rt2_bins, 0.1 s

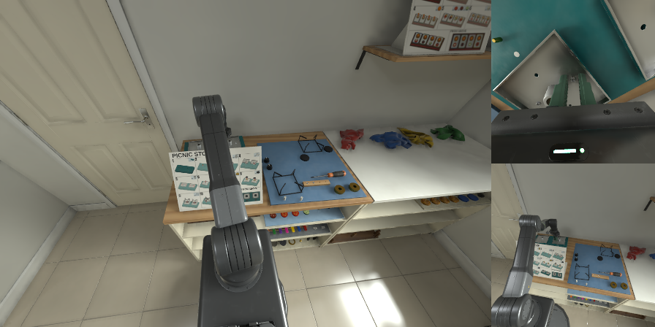R 773 46 71, 0 0 -100, 49 87 0, 17. Base. Head -6 46. Camera -87 -8 759, 69 -8 -72, -11 -99 0

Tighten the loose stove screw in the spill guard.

0 128 128 128 128 128 174 217 128 128 128 128 128
